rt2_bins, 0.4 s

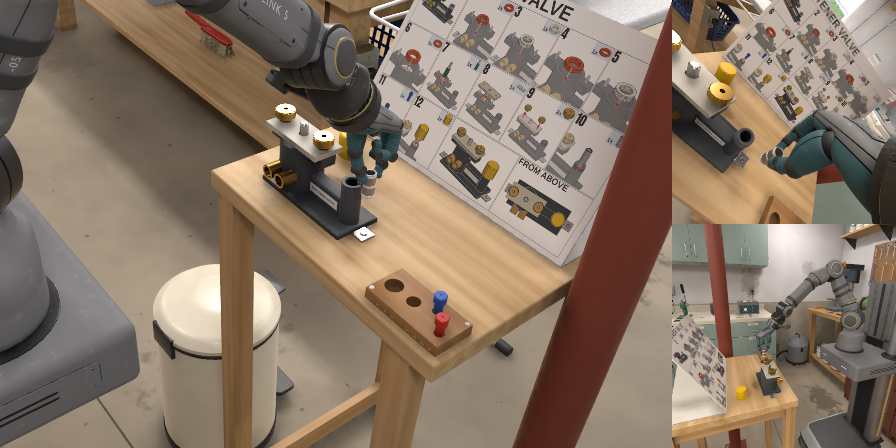R 515 -59 111, 0 -1 -100, 100 -1 0, 5, tips 13 27 104, 13 51 105, 6 38 53. Base. Camera -52 -610 644, 54 57 -62, 77 -64 7

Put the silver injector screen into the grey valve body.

0 134 149 130 128 128 128 254 128 128 128 128 128 128 128 128 128 128 128 128
